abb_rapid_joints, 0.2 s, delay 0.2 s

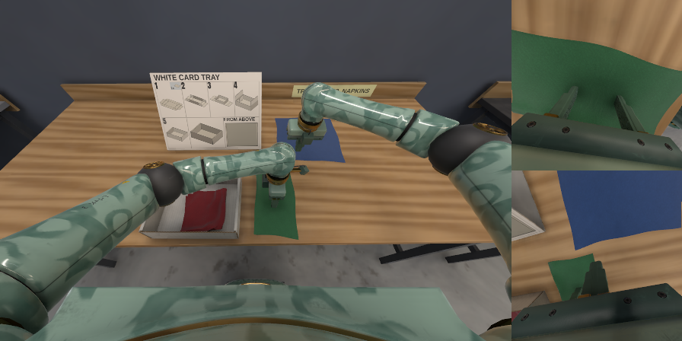R joints 81 29 -84 81 100 -97 82, 566 -155 115, 14 1 -99, -1 -100 -2, 0. L joints 64 -2 -85 73 90 -104 16, 426 -65 13, 0 0 -100, -100 2 0, 67. Torso joints 344. Base. Head 0 54. Camera 136 0 571, 58 0 -81, 0 -100 0
T_ROB_R: MoveAbsJ [80.6,28.8,-84.0,81.2,99.8,-96.6,82.5], vmax, fine, tool0;
T_ROB_R: g_MoveTo 0.0;
T_ROB_L: MoveAbsJ [64.0,-1.6,-84.9,72.8,89.6,-103.7,15.8], vmax, fine, tool0;
T_ROB_L: g_MoveTo 67.3;
Set_torso [344.3];
Set_base [0.0,0.0,0.0];
Set_head [0.1,54.3];

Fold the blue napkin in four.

T_ROB_R: MoveAbsJ [80.6,28.8,-84.0,81.1,99.8,-96.6,82.4], vmax, fine, tool0;
T_ROB_R: g_MoveTo 1.0;
T_ROB_L: MoveAbsJ [63.8,-1.9,-84.8,72.1,89.8,-103.5,15.2], vmax, fine, tool0;
T_ROB_L: g_MoveTo 64.3;
Set_base [0.0,-0.2,0.0];
